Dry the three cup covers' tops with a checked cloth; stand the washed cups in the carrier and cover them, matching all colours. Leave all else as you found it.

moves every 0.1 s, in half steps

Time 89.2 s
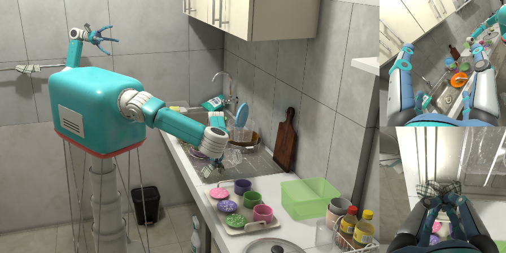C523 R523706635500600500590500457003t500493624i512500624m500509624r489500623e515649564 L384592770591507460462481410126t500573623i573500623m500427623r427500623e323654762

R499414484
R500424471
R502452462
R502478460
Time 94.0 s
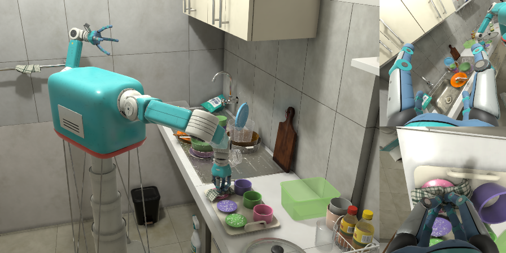C523 R527720595500600500591500458003t500493624i512500624m500509624r489500623e504624542 L384592770591507460462481410126t500573623i573500623m500427623r427500623e323654762

R507502473
R488502469
R470502476
R463502493
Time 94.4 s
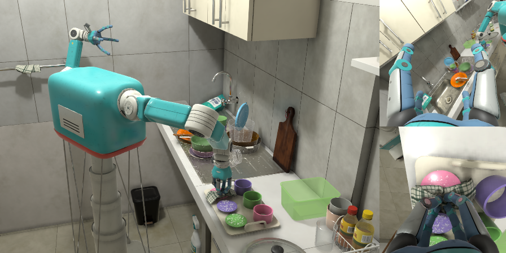C523 R526720591501600500591499458003t500493624i512500624m500509624r489500623e503618541 L384592770591507460462481410126t500573623i573500623m500427623r427500623e323654762

R462502507
R471502521
R484502531
R501502535
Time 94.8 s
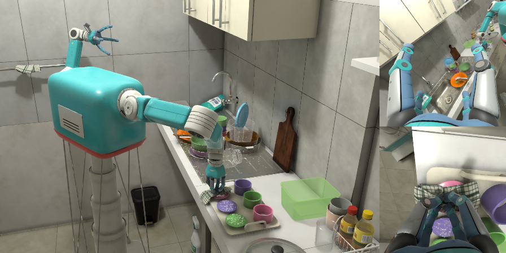C523 R520720595501600500591499458003t500493624i512500624m500509624r489500623e503621541 L384592770591507460462481410126t500573623i573500623m500427623r427500623e323654762

R516502532
R529502520
R534502505
R533502488
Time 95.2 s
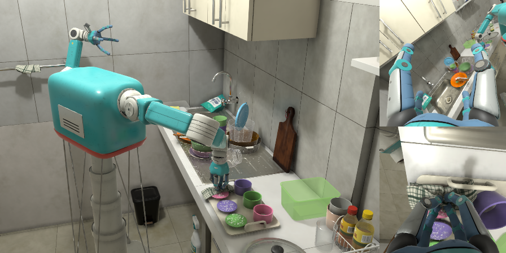C523 R526720599500600500591500458003t500493624i512500624m500509624r489500623e505627542 L384592770591507460462481410126t500573623i573500623m500427623r427500623e323654762

R527502475
R513502464
R498502461
R480502465
